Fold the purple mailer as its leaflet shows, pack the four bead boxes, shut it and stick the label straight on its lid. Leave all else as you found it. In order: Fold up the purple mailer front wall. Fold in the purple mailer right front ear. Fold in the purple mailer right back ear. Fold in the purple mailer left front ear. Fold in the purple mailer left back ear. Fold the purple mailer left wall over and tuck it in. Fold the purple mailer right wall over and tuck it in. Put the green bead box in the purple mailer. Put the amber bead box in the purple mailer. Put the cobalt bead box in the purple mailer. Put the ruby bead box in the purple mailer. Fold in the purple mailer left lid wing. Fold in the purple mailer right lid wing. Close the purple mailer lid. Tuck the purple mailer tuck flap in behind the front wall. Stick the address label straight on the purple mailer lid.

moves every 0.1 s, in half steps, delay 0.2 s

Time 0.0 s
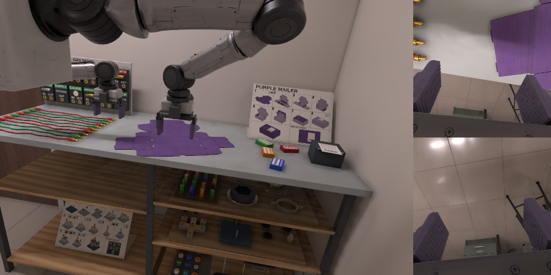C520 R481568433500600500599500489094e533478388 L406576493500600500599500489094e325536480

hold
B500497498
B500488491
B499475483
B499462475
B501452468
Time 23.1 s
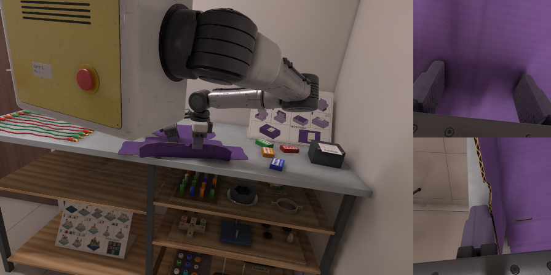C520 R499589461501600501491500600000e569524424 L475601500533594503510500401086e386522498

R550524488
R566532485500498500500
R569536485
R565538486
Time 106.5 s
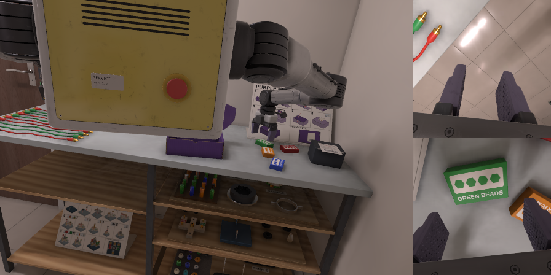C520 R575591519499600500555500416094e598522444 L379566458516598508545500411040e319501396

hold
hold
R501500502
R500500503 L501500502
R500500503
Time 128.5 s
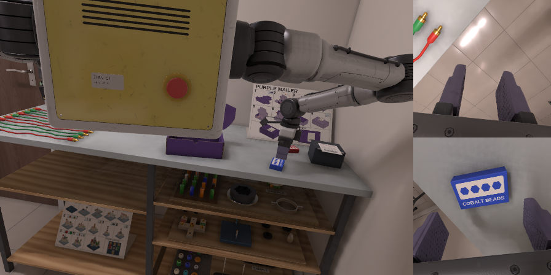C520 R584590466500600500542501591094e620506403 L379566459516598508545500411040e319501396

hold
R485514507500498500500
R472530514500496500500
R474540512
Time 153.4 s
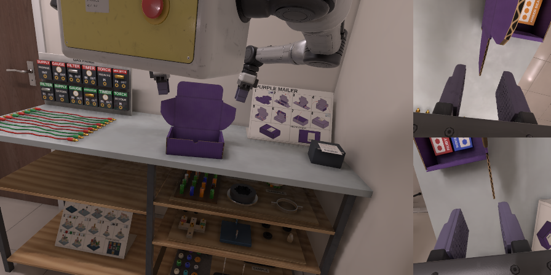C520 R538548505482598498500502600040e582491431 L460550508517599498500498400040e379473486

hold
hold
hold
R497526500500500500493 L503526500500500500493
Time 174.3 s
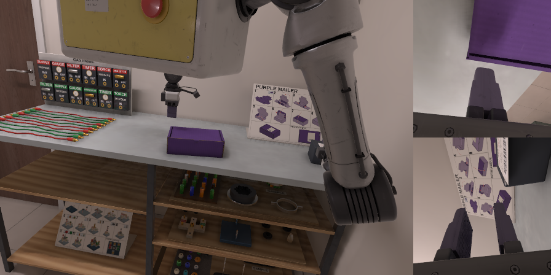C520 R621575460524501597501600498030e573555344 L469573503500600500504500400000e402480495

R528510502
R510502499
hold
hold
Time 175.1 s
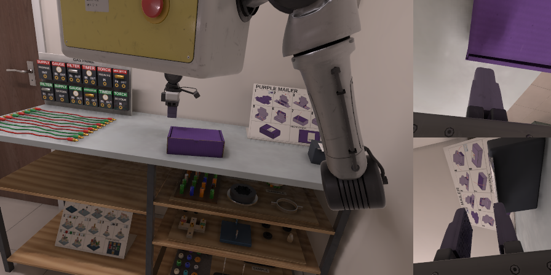C520 R632581463526500597500600500030e575554353 L469573503500600500504500400000e402480495

R511514540
R509504532
R504500517
R501500504
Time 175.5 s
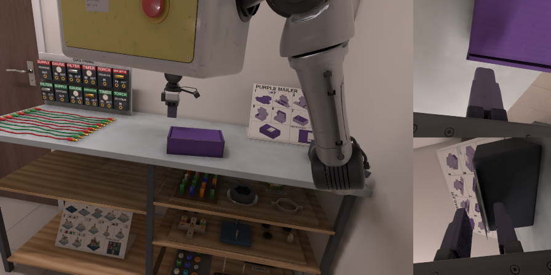C520 R634585473526500597500600501030e576553368 L469573503500600500504500400000e402480495

hold
R500500500500500500496
hold
R500500500500500500496
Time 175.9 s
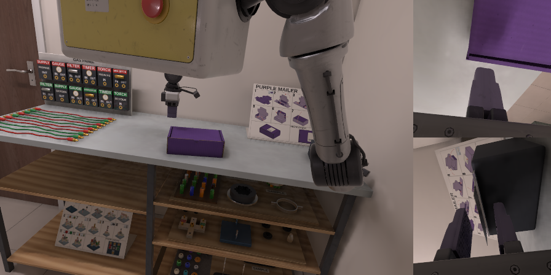C520 R635585474526500597500600500030e576552370 L469573503500600500504500400000e402480495

hold
R500500500500500500496
hold
R500500500500500500496
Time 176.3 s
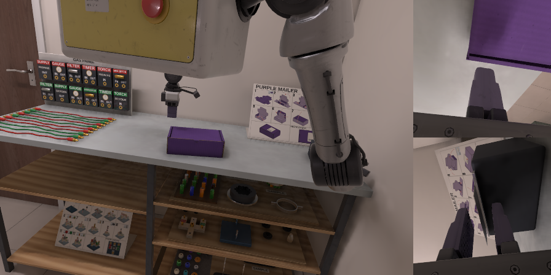C520 R635585474526500597500600500022e576552370 L469573503500600500504500400000e402480495

hold
R500500500500500500496
hold
R500500500500500500496
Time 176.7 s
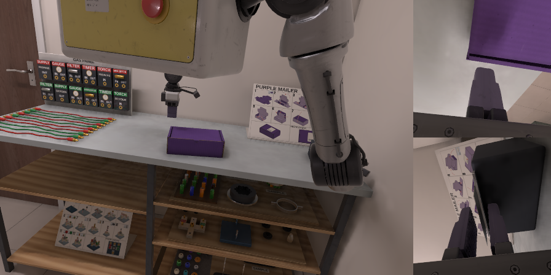C520 R635585474526500597500600500014e576552370 L469573503500600500504500400000e402480495

hold
R500500500500500500497
hold
R500500500500500500497
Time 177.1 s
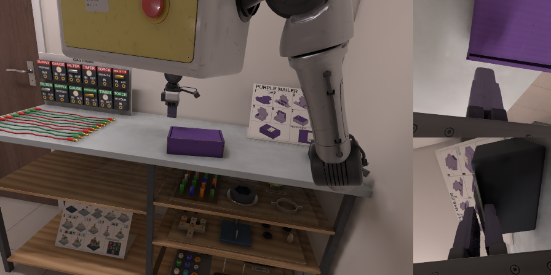C520 R635585474526500597500600500006e576552370 L469573503500600500504500400000e402480495

hold
hold
hold
R499496498
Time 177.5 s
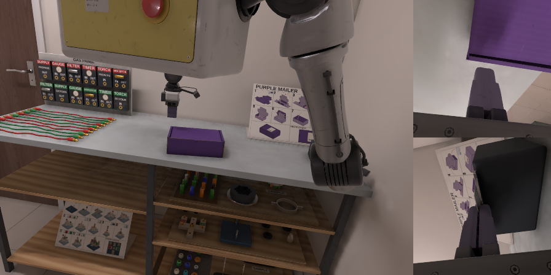C520 R635585474526500597500600500000e576552370 L469573503500600500504500400000e402480495

R499492496
R499490496
R496486493
R492464488
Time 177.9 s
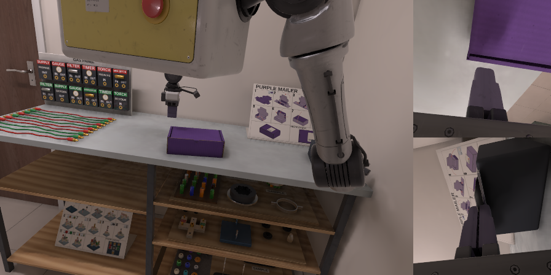C520 R635583474526500597500600500000e577552369 L469573503500600500504500400000e402480495

R481444482
R450446485499498498500
R415462497499496498500
R396480508498494501500
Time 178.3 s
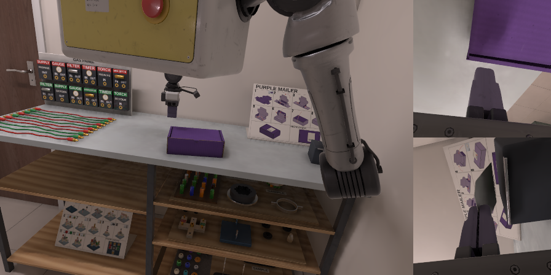C520 R631575471526500597500600500000e578553361 L469573503500600500504500400000e402480495

R394492512498492501500
R396498514497492500500
R393500514497490500500
R391498515498490501500
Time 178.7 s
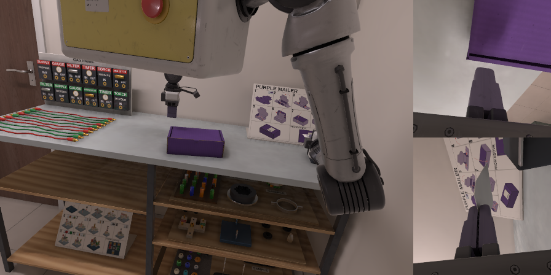C520 R609571472521502598500600498000e573555351 L469573503500600500504500400000e402480495

R394498515498492501500
R394498515497492500500
R393500514497490500500
R394500512497490500500e471512504
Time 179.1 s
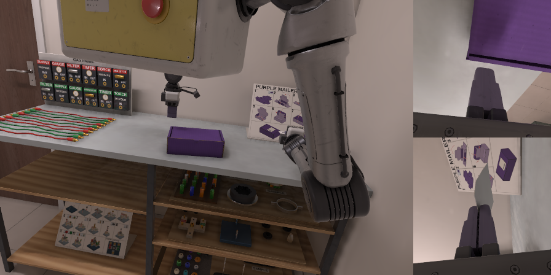C520 R585570475515504599499600496000e566559350 L469573503500600500504500400000e402480495

R394500515497492500500e470510508
R394498515497492500500
R393498514498490501500
R394500512497490500500
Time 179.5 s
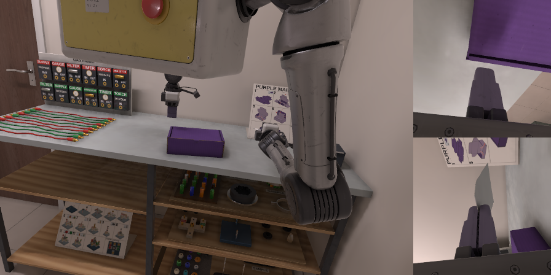C520 R562570478509506599500600494000e558561351 L469573503500600500504500400000e402480495

R393500514497492500500
R393500514497492500500e455508518
R393502514497490500500
R396506511497490500500
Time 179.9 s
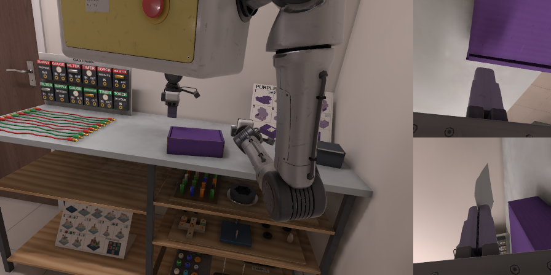C520 R538570481502508600500600492000e548564354 L469573503500600500504500400000e402480495

R396512508497492503500
R405520506498496501500
R419522504
R438520501e429496501
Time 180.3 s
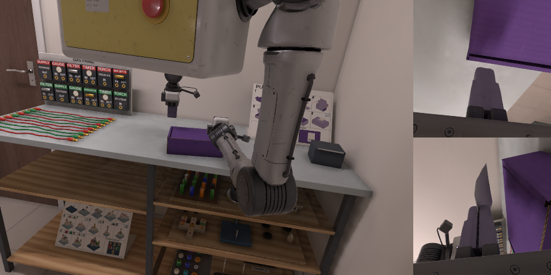C520 R515572484496510599500599490000e535565357 L469573503500600500504500400000e402480495

R455516500e450496501
R477510501e472496501
Re490498501
hold
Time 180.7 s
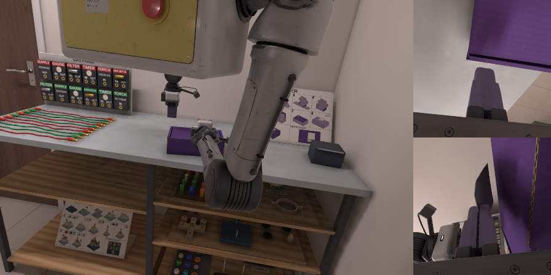C520 R503576484496510599500599490000e518564358 L469573503500600500504500400000e402481495

hold
hold
hold
Re521502503
hold
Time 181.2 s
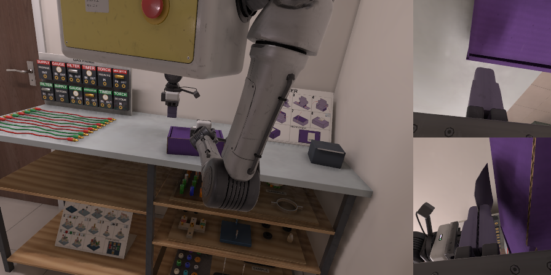C520 R502576484496510599500599490000e517564358 L469573503500600500504500400000e402480495

Re535504507 L503500500
R499510498 L520502499
R503522500e489500499 L548504498
R499526498e470496496 L573504495
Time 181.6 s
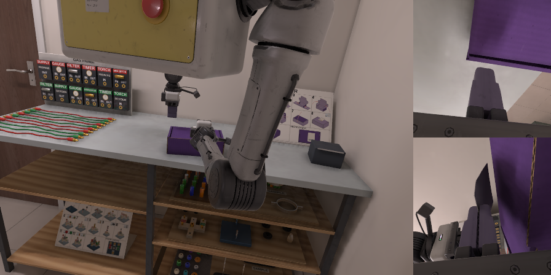C520 R502576484496510599500599490000e522564359 L469573503500600500504500400000e402480495

R500520497e469496495 L585506495
R500514497e464494495 L590508494
R500514497e461492494 L585512495
R500510497e470494496 L571522497
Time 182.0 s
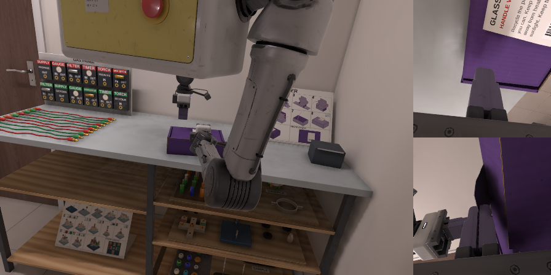C520 R502581484496510599500599490000e517564358 L483574502500600500504500400000e415483498

Re487498498 L554532498
Re500500500 L534536500
Re502500499 L518532500
Re500500500 L506524500
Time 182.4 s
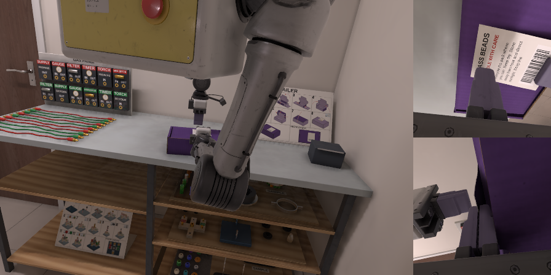C520 R502583483496510599500599490000e511563357 L499579502500600499504499400000e431488498

Re500500500 L502516499
Re500500500 L500512500
Re500500500 L498512501
Re500500500 L498510501
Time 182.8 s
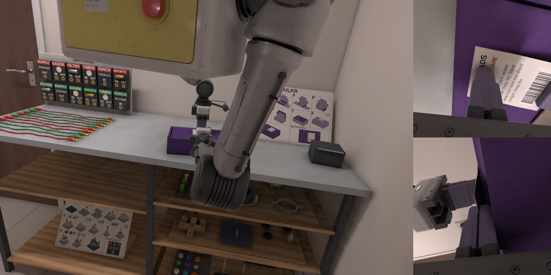C520 R503583483496510599500599490000e511563357 L502585502500600499504499400000e434492497

Re500500500
R499500498
hold
R499500498500500500510e523506502
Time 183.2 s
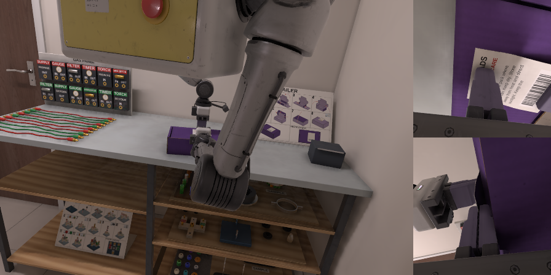C520 R503583484496510599500599490000e511563357 L502585502500600499504499400000e434492496

R499498498e530506501
R499496498e523504502
R499496498e521504500
R499498498e523504502 L499510498
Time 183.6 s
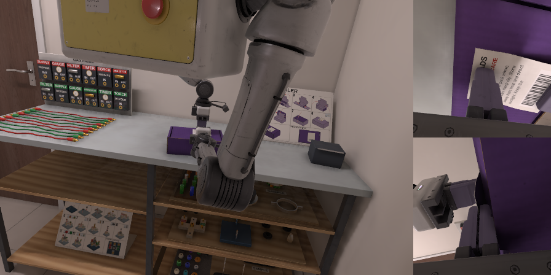C520 R502582484496510599500599490004e515563358 L502585502500600499504499400000e434493496

R500498497e514502501
Re505500496
R500498479e494500478
R502496453e488498452
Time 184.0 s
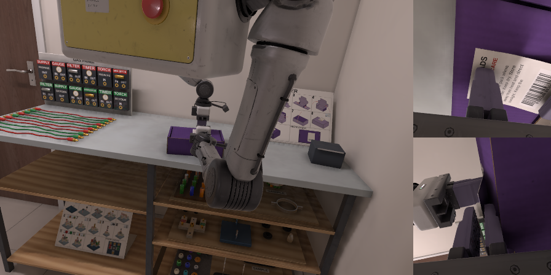C520 R502581484496510599501599490010e519564358 L502585502500600500504500400000e434493496

R505498435e481496435
R503498431500500500497e475492429
R502506445497500500500e493494446
R502516466492500499500e518498471
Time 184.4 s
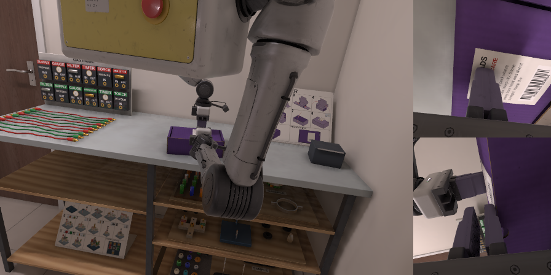C520 R503581475496510599500599490010e517564349 L502585502500600500504500400000e434492496

R501528489486500499500e555508502
R500540503479500500497e580512526
R503538516483500499500
R501528526
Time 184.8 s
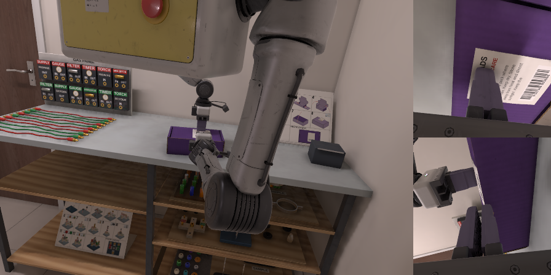C520 R503584467496516599501599484005e521564342 L502585502500600500504500400000e435492496

R495514525
R499504520498500501500
L498510486
R501502502 L499510469
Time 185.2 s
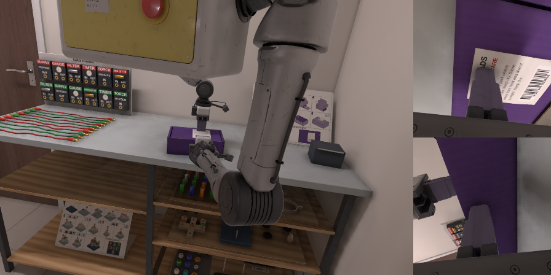C520 R503590472496524597501597476000e526565349 L502585502500600500504500400000e435493496

L500512455
L499510450
L499510450
L501512449
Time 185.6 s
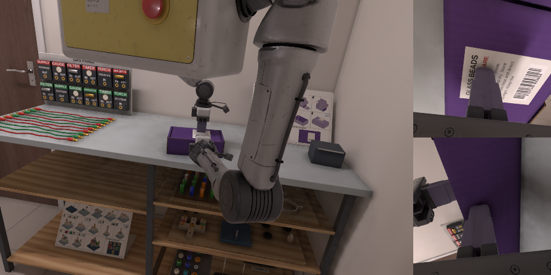C520 R503590473496524597501597476000e526565350 L502585498500600501504501400000e435493496

L499512448
L501510449
L501510449e509506498
L499510448e511504498
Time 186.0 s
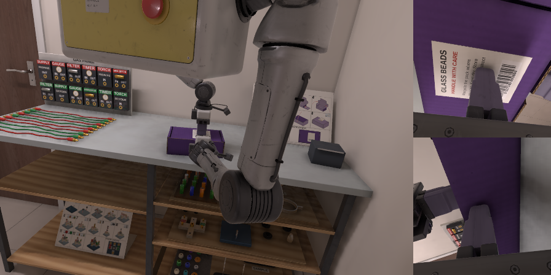C520 R503591473496524597501597476000e526565350 L502586489500600501504501400000e435493496

L500510463e506508498
L499510477
hold
hold
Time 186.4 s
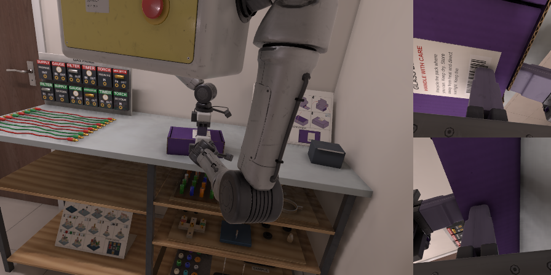C520 R503591473496524597501597476000e526565350 L502586482500600501504501400000e437493496

L496486490
R502498499 L489462491497502500540
R504490480 L464450513500500500540
R513478463500500500540 L433458526500500500540
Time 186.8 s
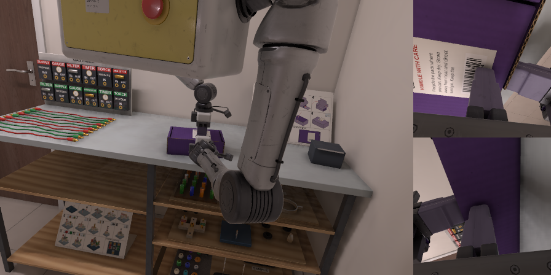C520 R503591473496524597501597476000e526565350 L502585480500600500504500400000e436493496

R534464463500500500540 L413476528497500500540e415466505
R563450478500500500540e600494487 L406488532498500501540e411472498
R581442496502498499540e616488503 L405492537500500500540e407478493
R586442502502500499540e610482508 L404494536500500500540e407480488
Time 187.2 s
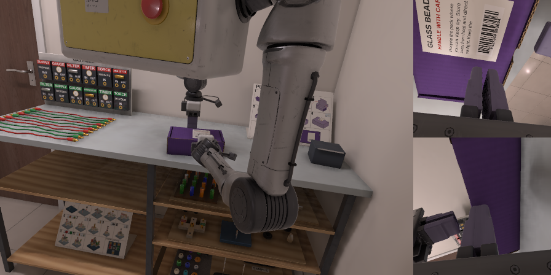C520 R506586466496524597500597476000e534565345 L489576484500600500504500400010e422486498

R584442502500500500540e603476509 L401494533500500500532e401492477
R582442503500500500538e597472508 L404494533e399502469
R578446504 L410496530
R571450502 L417496530
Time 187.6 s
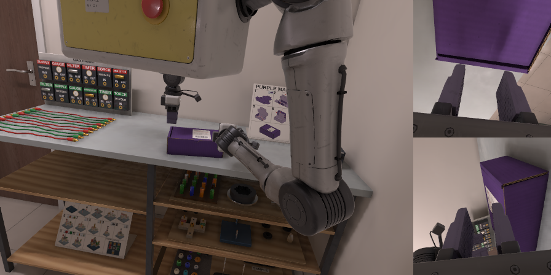C520 R525573466496524597501597476031e559561346 L468574492500600500504500400046e401482495

R558458503 L432496525
R544468502 L449496518
R525484502 L474498509
L491500502
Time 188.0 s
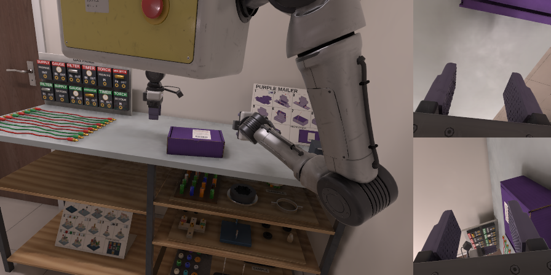C520 R540562466496524597501597476060e575554347 L450573499500600500504500400060e383480488

R500500500
hold
hold
hold
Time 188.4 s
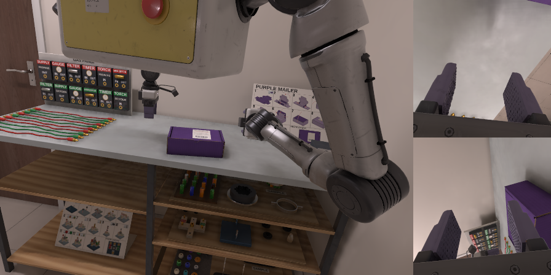C520 R543560467496524597501597476060e578553347 L446573500500600500504500400060e381480487

hold
hold
hold
hold
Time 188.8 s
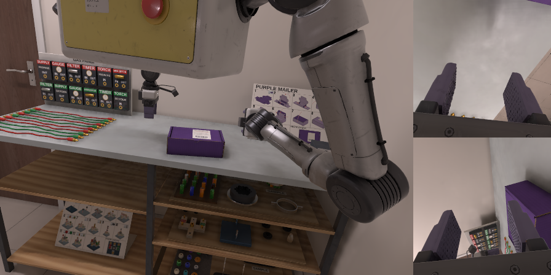C520 R543560467496524597501597476060e578553347 L446573500500600500504500400060e381480487

hold
hold
hold
hold
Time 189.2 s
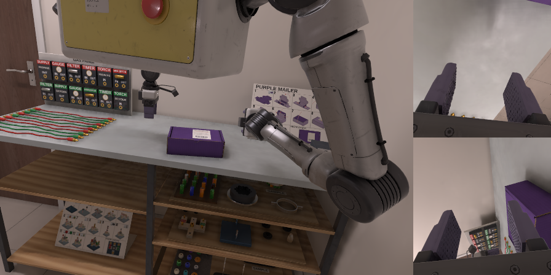C520 R543560467496524597501597476060e578553347 L446573500500600500504500400060e381480487

done
